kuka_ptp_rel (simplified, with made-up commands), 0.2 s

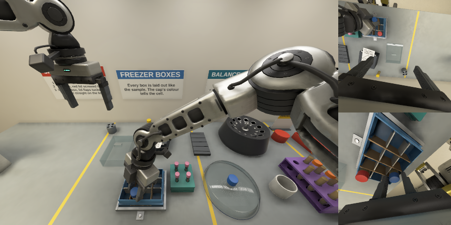R joints 108 -11 -122 92 -46 44 114, 280 140 68, -28 22 -93, -61 -79 0, 36. L joints -28 130 42 102 125 -89 36, 401 287 312, 0 0 -100, 0 100 0, 110. Torso joints 408. Base. Camera 128 11 481, 83 10 -55, 12 -99 0

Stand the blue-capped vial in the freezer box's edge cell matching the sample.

R: PTP_REL {A1 1.60, A2 0.76, A3 1.32, A4 0.77, A5 0.78, A6 1.18, A7 0.26}
R: GRIP(40.6)
L: PTP_REL {A1 0.07, A2 -0.03, A3 0.00, A4 0.10, A5 0.00, A6 0.00, A7 0.07}
